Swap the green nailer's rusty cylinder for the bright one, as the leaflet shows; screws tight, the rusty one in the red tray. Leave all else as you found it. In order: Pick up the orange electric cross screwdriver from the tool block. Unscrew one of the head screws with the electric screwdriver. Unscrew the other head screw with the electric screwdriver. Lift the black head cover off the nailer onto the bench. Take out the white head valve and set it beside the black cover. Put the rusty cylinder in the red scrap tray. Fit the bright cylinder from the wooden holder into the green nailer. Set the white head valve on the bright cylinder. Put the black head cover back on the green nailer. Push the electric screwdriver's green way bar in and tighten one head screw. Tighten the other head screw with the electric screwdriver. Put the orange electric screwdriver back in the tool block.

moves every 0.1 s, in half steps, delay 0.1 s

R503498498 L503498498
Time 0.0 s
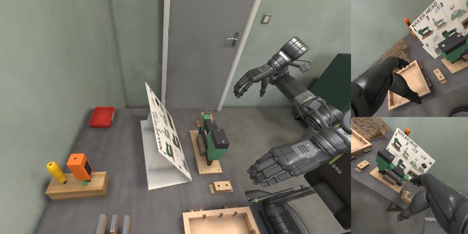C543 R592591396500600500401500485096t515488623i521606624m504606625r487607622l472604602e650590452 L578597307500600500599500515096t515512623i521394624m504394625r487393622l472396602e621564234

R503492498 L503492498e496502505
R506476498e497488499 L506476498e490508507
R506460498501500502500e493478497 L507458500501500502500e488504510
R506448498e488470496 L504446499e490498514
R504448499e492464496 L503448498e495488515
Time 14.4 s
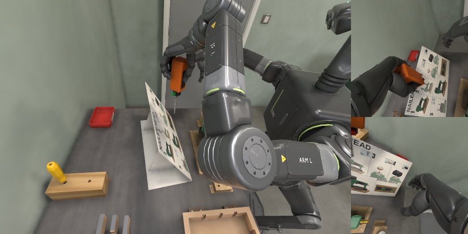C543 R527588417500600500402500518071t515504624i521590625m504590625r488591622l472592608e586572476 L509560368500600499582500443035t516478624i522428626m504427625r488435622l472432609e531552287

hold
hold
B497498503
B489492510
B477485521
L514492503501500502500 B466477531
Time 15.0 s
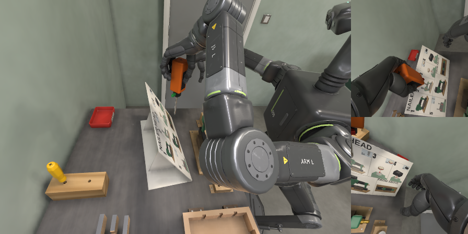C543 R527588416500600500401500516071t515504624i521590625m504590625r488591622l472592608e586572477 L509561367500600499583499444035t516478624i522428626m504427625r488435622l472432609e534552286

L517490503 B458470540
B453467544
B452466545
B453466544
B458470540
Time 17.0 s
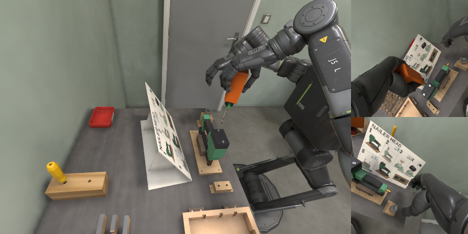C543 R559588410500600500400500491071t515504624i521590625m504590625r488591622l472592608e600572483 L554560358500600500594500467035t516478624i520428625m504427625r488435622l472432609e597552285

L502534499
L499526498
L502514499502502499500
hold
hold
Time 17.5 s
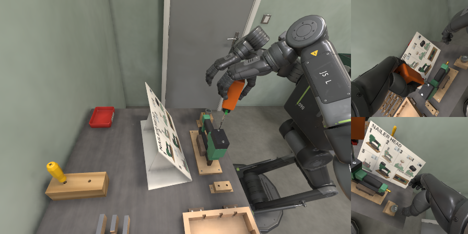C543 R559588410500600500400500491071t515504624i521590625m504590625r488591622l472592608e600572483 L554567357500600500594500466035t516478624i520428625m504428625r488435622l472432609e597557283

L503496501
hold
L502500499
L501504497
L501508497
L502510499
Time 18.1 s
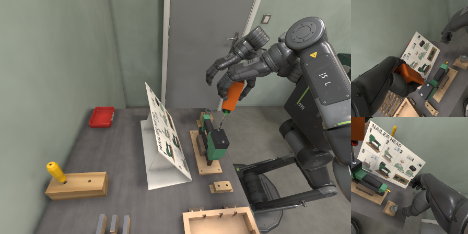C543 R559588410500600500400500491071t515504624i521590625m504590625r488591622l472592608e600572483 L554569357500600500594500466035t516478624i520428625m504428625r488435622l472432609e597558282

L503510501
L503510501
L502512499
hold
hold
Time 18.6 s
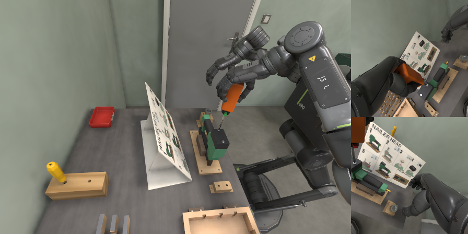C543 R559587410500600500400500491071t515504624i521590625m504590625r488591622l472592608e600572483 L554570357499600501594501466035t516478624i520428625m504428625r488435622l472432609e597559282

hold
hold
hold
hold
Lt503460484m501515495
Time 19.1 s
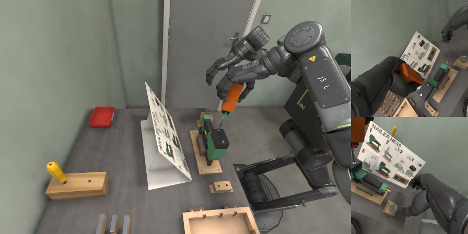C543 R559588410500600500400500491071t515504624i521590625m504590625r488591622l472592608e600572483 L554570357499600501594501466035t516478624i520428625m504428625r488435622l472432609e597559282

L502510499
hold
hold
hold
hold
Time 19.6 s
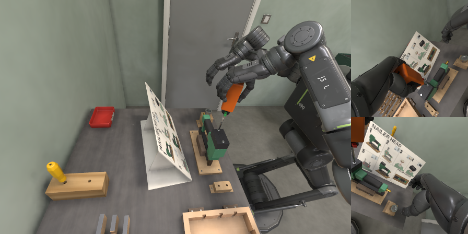C543 R559588410500600500400500491071t515504624i521590625m504590625r488591622l472592608e600572483 L554570357500600501594501466035t514478624i520428625m505427625r488435622l472432609e597559282

hold
hold
hold
hold
L502510499
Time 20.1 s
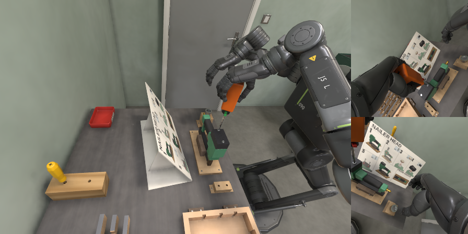C543 R559588410500600500400500491071t515504624i521590625m504590625r488591622l472592608e600572483 L554569357499600501594501466035t514478624i520428625m505427625r488435622l472432609e597559282

hold
hold
Lt505460485
L500510500
hold
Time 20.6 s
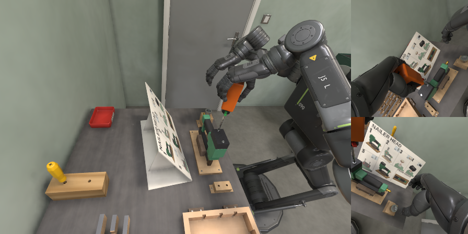C543 R559588410500600500400500491071t515504624i521590625m504590625r488591622l472592608e600572483 L554569357499600501594501466035t514478624i520428625m505427625r488435622l472432609e597559282

hold
hold
hold
L502510499
hold
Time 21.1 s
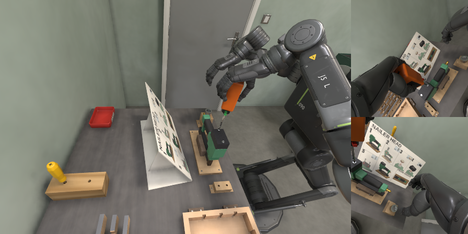C543 R559587410500600500400500491071t515504624i521590625m504590625r488591622l472592608e600572483 L554569358500600501594501466035t514478624i520428625m505427625r488435622l472432609e597558282

hold
hold
hold
Lt506460484
hold
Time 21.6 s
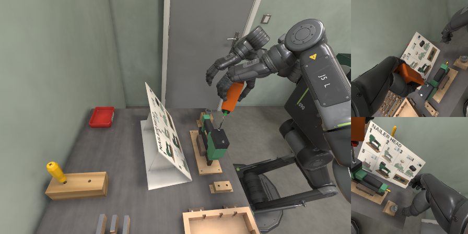C543 R559587410500600500400500491071t515504624i521590625m504590625r488591622l472592608e600572483 L554569358500600501594501466035t515478624i520428625m505427625r488435622l472432609e597558282

hold
hold
L503498479
L505486461
L507484445500498500500
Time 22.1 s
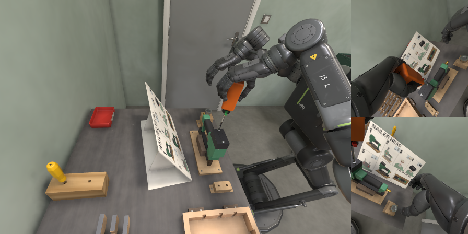C543 R559588410500600500400500491071t515504624i521590625m504590625r488591622l472592608e600572483 L554568356500600500594500466035t516478624i520428625m505428625r488435622l472432609e598558282

L509488441
L509496448
L507502464497500499500
L503502483
Lt503460484
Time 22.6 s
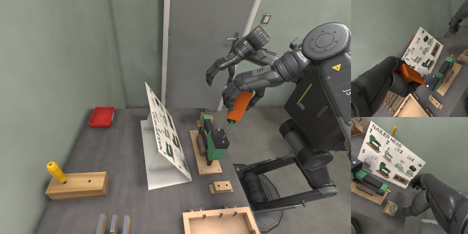C543 R559587410500600500400500491071t515504624i521590625m504590625r488591622l472592608e600571483 L555568343500600500594500467035t517479624i520428625m505428625r488435622l472432609e603560273

L501496502
hold
hold
L504496499
L504496499
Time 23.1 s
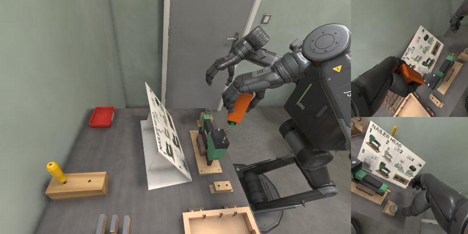C543 R559588410500600500400500491071t515504624i521590625m504590625r488591622l472592608e600571483 L555568343500600499594499467035t517479624i520428625m505428625r488435622l472432609e603560273

L504496499t502460484
hold
hold
hold
L501502502
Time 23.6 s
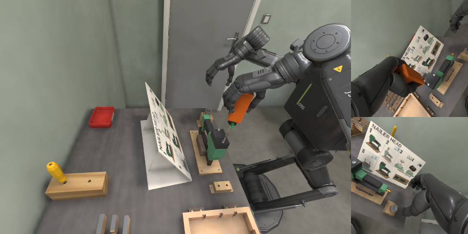C543 R559588410500600500400500491071t515504624i521590625m504590625r488591622l472592608e600572483 L555568343500600499594499467035t516479624i520428625m505428625r488435622l472432609e603560272

L502508503
L502510503
L503510501
L502512499
L502512499
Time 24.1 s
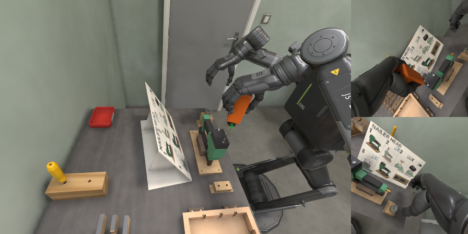C543 R559587410500600500400500491071t515504624i521590625m504590625r488591622l472592608e600571483 L555570343500600499594500467035t515479624i520428625m505428625r488435622l472432609e603562272

hold
hold
hold
hold
hold
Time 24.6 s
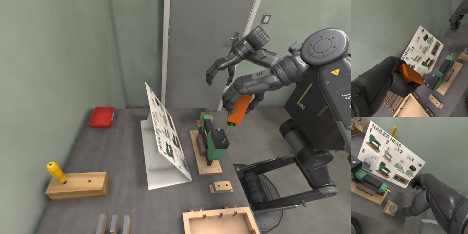C543 R559588410500600500400500491071t515504624i521590625m504590625r488591622l472592608e600572483 L555570343500600500594500467035t515479624i520428625m505428625r488435622l472432609e603562272

hold
hold
L502510499
hold
hold
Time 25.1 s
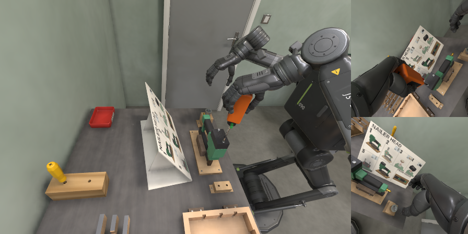C543 R559588410500600500400500491071t515504624i521590625m504590625r488591622l472592608e600572483 L555569343500600500594500467035t515479624i520428625m505428625r488435622l472432609e603562272

hold
hold
hold
L501510497
hold
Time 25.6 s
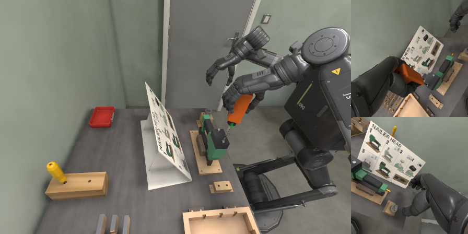C543 R559587410500600500400500491071t515504624i521590625m504590625r488591622l472592608e600572483 L555569343500600500594500467035t515479624i520428625m505428625r488435622l472432609e603561272

hold
L502510499
hold
hold
hold
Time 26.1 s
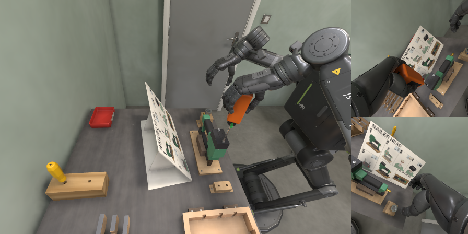C543 R559587410500600500400500491071t515504624i521590625m504590625r488591622l472592608e600572483 L555569343500600500594500467035t515479624i520428625m505428625r488435622l472432609e603561272

hold
hold
hold
hold
hold
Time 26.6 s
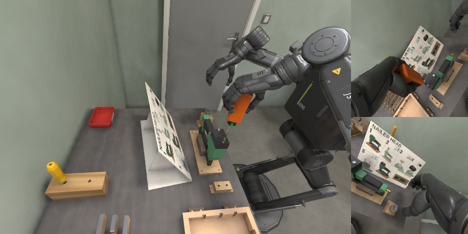C543 R559587410500600500400500491071t515504624i521590625m504590625r488591622l472592608e600572483 L555569343500600500594500467035t515479624i520428625m505428625r488435622l472432609e603561272

hold
L500510500
hold
hold
hold
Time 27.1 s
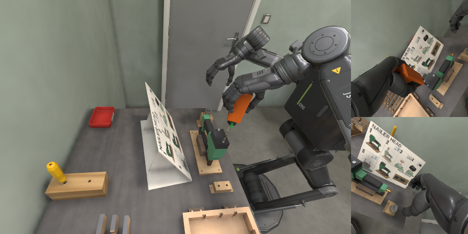C543 R559588410500600500400500491071t515504624i521590625m504590625r488591622l472592608e600572483 L555569343500600500594500467035t515479624i520428625m505428625r488435622l472432609e603561272

hold
hold
L502498499
L502482499
L502466499
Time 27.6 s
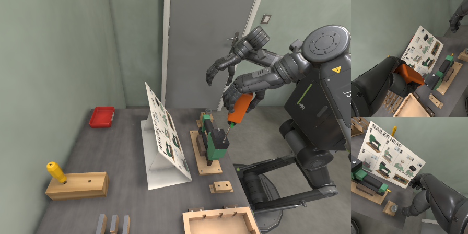C543 R559588410500600500400500491071t515504624i521590625m504590625r488591622l472592608e600572483 L555568343501600499594499467035t515479624i520428625m505428625r488435622l472432609e603561273

L504454495
L512466471501496502500
R505498497 L517484439501492502500
R501500473 L523496411500488500500t505460485m500515495
R497504445500498500500e478478467 L525496400502486499500
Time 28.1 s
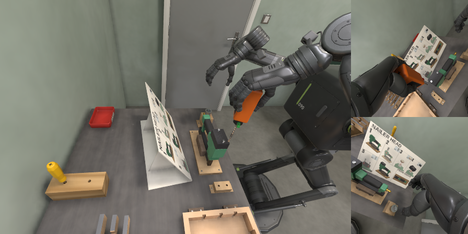C543 R559588410500600500400500491071t515504624i521590625m504590625r488591622l472592608e600571483 L557562335500600499595500470035t515479624i520428625m505428625r488435622l472432609e606559270

R493508421e468472447 L525496395502484499500
R494508411500498500500 L525496395500486500500
R494510403500498500500 L524498398500486500500e564514448
R493510402500498500500 L524496405500486500500e565512453
R495510401498496501500 L523494415500488500500e557510463
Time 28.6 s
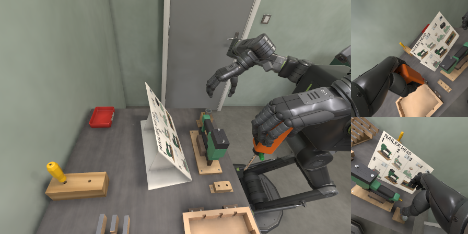C543 R557590388500600500401501489071t515504624i521590625m504590625r488591622l472592608e591567468 L563562308500600501599500483035t516479624i520428625m504428625r488435622l472432609e621563255

R494510403 L521494426499490498500
R495510405498498501500 L517496441499490498500
R494510406500498500500e487476415 L514496455498492501500
R494514411500496500500e492476419 L507496474498496501500
R496518421 L504494492
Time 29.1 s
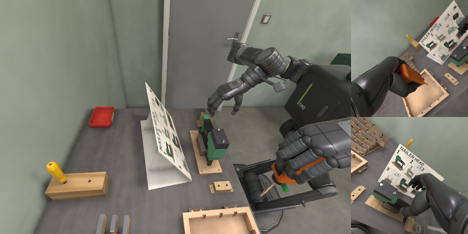C543 R555594359501600501401501486071t515504624i521590625m504590625r488591622l472592608e585562440 L567562290500600500600500492035t516479624i520428625m504428625r488435622l472432609e633566248

R498530442
R498540463
R501544483
R502536496
R503520501
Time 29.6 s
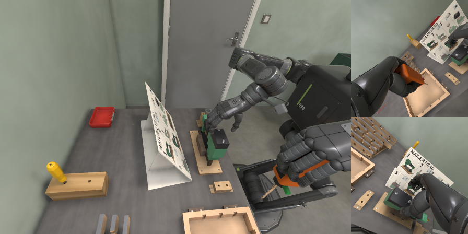C543 R554603349501600500401501486071t515504624i521590625m504590625r488591622l472592608e584565432 L567562290500600500600500492035t516479624i520428625m504428625r488435622l472432609e633566248

hold
hold
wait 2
Lt503460485i500526491
R504496507 L503496505
L502496506
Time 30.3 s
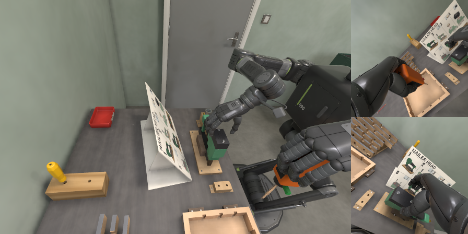C543 R554605349501600500401501486071t515504624i521590625m504590625r488591622l472592608e584567432 L567562290500600500600500492035t516479624i521429625m504428625r488435622l472432609e633566248

hold
L502496503
hold
hold
R504514499499498503500t500504500i500494500m500495500r500495500l500495501
R506530498t500510500i500489500m500489500r500490500l500489501
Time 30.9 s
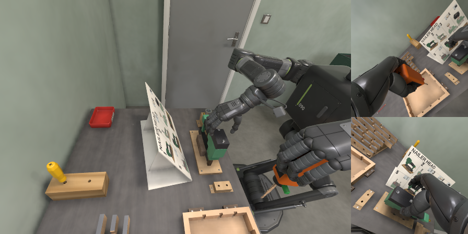C543 R554605350500600500401500486071t515504624i521590625m504590625r488591622l472591608e584567433 L567562291500600500600500492035t515479624i522429625m505428625r488435622l472432609e633566248

R506534501t500511500i500487500m500488500r500488500l500489500
R504524502t500511500i500488500m500488500r500488500l500493499
R503514501t500510500i500495500m500495500r500494500l500494499
R503508501t500504500i500501500m500495500r500495500
Rt501504499i500497499m500498499r500495500l500495500
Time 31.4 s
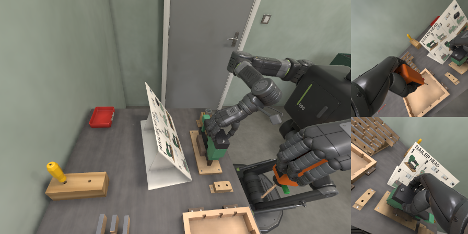C543 R555612349499600500401499485045t514516625i521577625m504576626r488576622l473576609e584570433 L567562291500600500600500492035t515479624i522429625m505428625r488435622l472432609e633566248

Rt502518496i500489498m500495498
Rt503531492i499482497m500491498r500496499
Rt503534490i499482496m500491497r500495499
R502498503t503535490i499480496m500489498l500498500
Rm501488497l500497500
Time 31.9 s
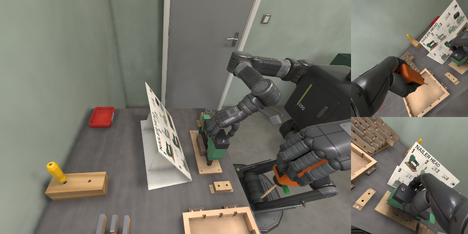C543 R555612349499600500401499485042t516518624i520575625m504575625r487574622l473573609e584571433 L567562291500600500600500492035t515479624i522429625m505428625r488435622l472432609e633566248

Rt502534490
Rt501531491i500482496m501490497
Rt500528493i500484497m500491498
Rt500525494i500486497m500492498r501497499
Rt499522495m500493498
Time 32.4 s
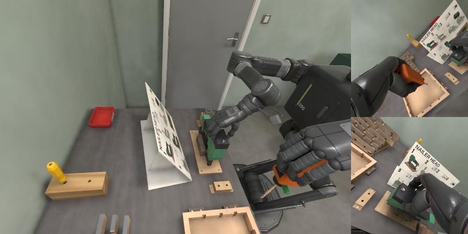C543 R555612349499600500401499485042t516517624i521575625m504574625r487573622l473570609e584571433 L567562291500600500600500492035t515479624i522429625m505428625r488435622l472432609e633566248

R502494503t499520496i500488498
R502484503t499519496i500489498r500498500
R501470502
R503458501t499521496m500494499
R503448501t500523495i500487498m500493499r500497499
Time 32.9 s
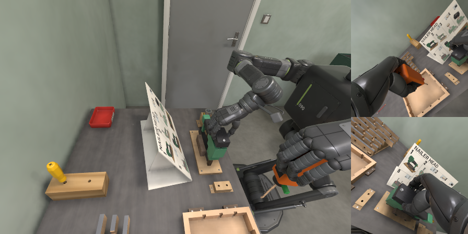C543 R555608349500600500401500485043t515517624i521575625m504574625r488574622l473570609e584569433 L567562291500600500600500492035t515479624i522429625m505428625r488435622l472432609e633566248

R504438502t500525494m500492498
R518442510
R547464524t501524495e502486518
R575486537t501523495e503484534
R592496545e506466539
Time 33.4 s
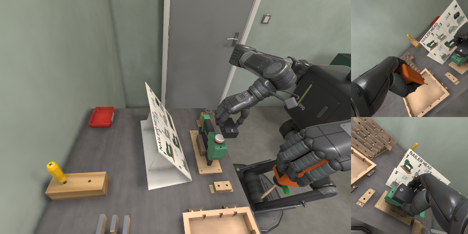C543 R563597353499600500401499485042t515517624i521574626m504574626r487574621l473570609e585562436 L567562290500600500600500492035t515479624i522429625m505428625r488435622l472432609e633566248

R588518543t500522495i499488497m501493498e510460534
R570554533e503488522
R543584522t500521496i500488498r500498500 Lt505460485
R521602510t501523495i500488498
R505608504
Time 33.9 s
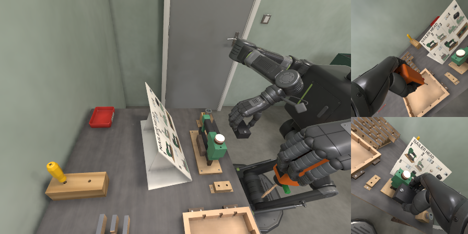C543 R578613360499600500401499485043t514517624i521574626m504574625r487574622l473570609e585563442 L567562291500600500600500492035t516479624i522429625m505428625r488435622l472432609e633566248

R501608502
R504606502e494576494
R504604502e498580494
R504602502
R502594503
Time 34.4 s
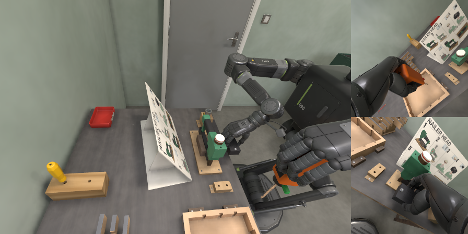C543 R578641360500600500401500485043t514517624i521574626m504574625r487574622l473570609e584581440 L567562291500600500600500492035t516479624i522429625m505428625r488435622l472432609e633566248

R502580503
R501566502
R501550502
R502538503
R502522503
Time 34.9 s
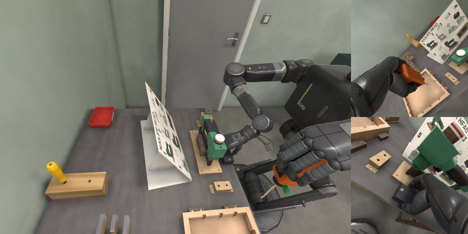C543 R578658360500600500401500485043t514517624i521574626m504574625r487574622l473570609e585589439 L567562291500600500600500492035t516479624i522429625m505428625r488435622l472432609e633566248

R503508501
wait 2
Rt501517497i500491498m500494499
Rt500506500i500497500m500498500r500499500
R501498502t500499500i500501500m500501500r500501500l500501500
R502492503t500499500i500501500m500501500r500502500l500502500
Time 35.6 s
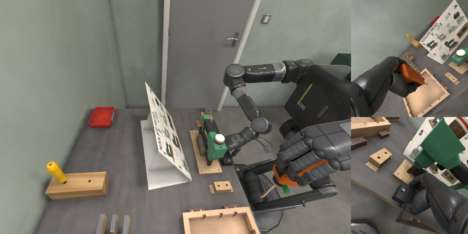C543 R578659360499600500401499485044t514516624i521575626m504575626r487574622l473570609e585591439 L567562291500600500600500492035t516479624i522429625m505428625r488435622l472432609e633566248

R504472502t500499500i500502500m500502500r500503500l500503500
R501446502t500498500i500502500m500502500r500503500l500503500
R501418502500502500500t500495500i500506500m500506500r500506500l500507500
R501400502t500492500i500510500m500510500r500510500l501513500
R503388501500502500500t501494500i500508500
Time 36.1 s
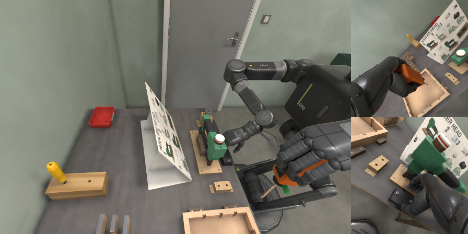C543 R578647360500600500401500486053t514512624i521580626m504580626r487580622l472577609e585585440 L567562291500600500600500492035t516479624i522429625m505428625r488435622l472432609e633566248

R501384502500504500500e497442502
R502384503l500502500
R501386502502504499500l499502500
R494384499500504500500
R484392494t500501500l500502500
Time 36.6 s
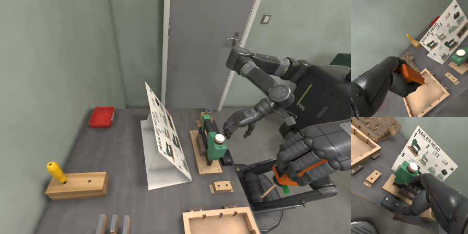C543 R577615360500600500401500489065t515507624i521586626m504586626r487587622l472588609e585566440 L567562291500600500600500492035t516479624i522429625m505428625r488435622l472432609e633566248

R455422482500502500500l500501500
R428456471
R420486466
R425502470
R440510477
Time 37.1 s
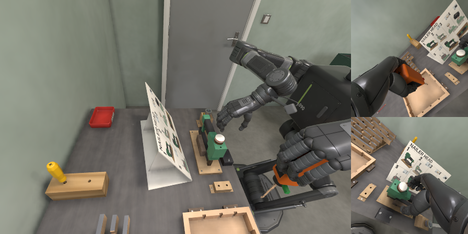C543 R563604353500600500400500490064t515507624i521586626m504586626r487587622l472588609e585560436 L567562290500600500600500492035t516479624i522429625m505428625r488435622l472432609e633566248

R455508482
R475504490
hold
hold
hold
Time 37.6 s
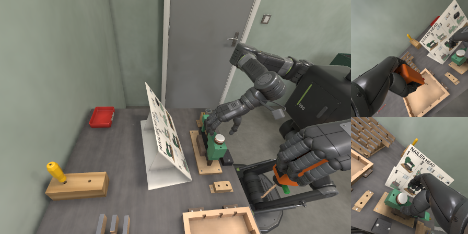C543 R554605350500600500400500490064t515507624i521586626m504586626r487587622l472589609e585562432 L567562291500600500600500492035t516479624i522429625m505428625r488435622l472432609e633566248

R507514503t500505500i500495500m500494500r500495500l500495500
R508530502499502498500t500511500i500490500m500489500r500489500l500489500
R507532503t500512500i500489500m500488500r500488500l500489500
R504522502t500511500i500488500m500487500r500488500l500490500
R504514502t500510500i500489500m500494500r500489500l500490500
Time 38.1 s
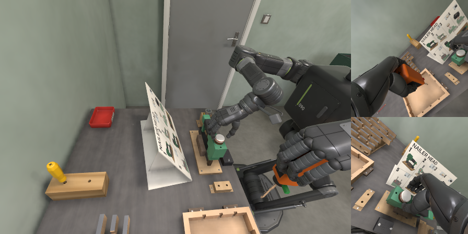C543 R555611350501600500400501491040t515519625i521575626m504574626r487574622l472576610e584565432 L567562291500600500600500492035t516479624i522429625m505428625r488435622l472432609e633566248

R504508502t500508500i500494500m500494500r500494500l500496500
Rt500499500i500498500m500496500r500496500l500496500
Rt500503499i500496499m500497499r500495500l500495500
Rt500509497i499492498m500497498
Rt501514496i499491497m500497498
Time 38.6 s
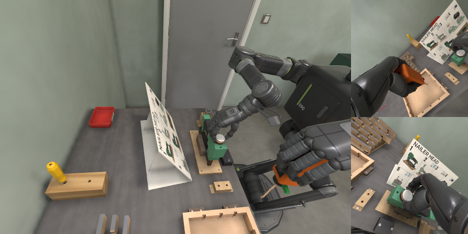C543 R555613350501600500400500491032t515522624i521570626m504569626r487565622l472568610e584565432 L567562291500600500600500492035t516479624i522429625m505428625r488435622l472432609e633566248

Rt501511498i499493498
Rt501508499i500494499m500498500
Rt500507499
hold
Rm500497499
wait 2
R502488503
R502476503
R501460502e502486496
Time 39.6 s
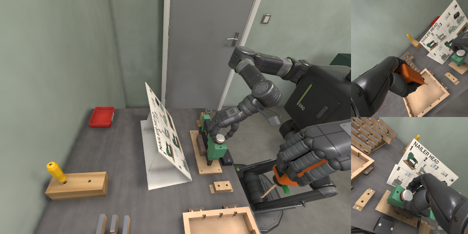C543 R555612350501600500400501491031t515523624i521570626m504569625r487563622l472566610e584565432 L567562291500600500600500492035t516479624i522429625m505428625r488435622l472432609e633566248

R506454506e503484501
R521466529e502488525
R537482557
R550492577
R558492589t501509498i499493498
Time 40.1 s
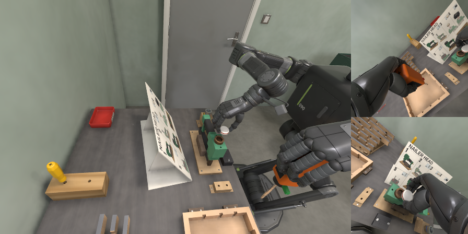C543 R560604357500600500400500491031t515523624i521570626m504569625r487563622l472566610e585562442 L567562290500600500600500492035t516479624i522429625m505428625r488435622l472432609e633566248

R561494594500500500500t501511498i499492498
R562498591t501512497i499491498m500497499
R555522581i500492498
R545550569t501514497i500490498m500495499r500499500l500498500
R529580543
